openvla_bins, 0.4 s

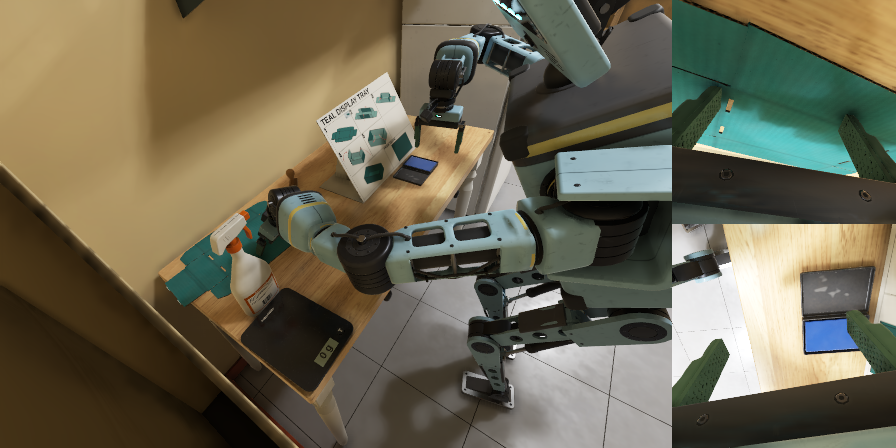R 312 -243 932, 12 71 69, -87 -26 42, 110. L -194 43 915, -33 48 81, -49 65 -58, 110. Base. Camera 658, -12 -71 -69

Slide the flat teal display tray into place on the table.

128 128 128 128 128 128 255 156 134 118 120 167 145 255 128 128 128
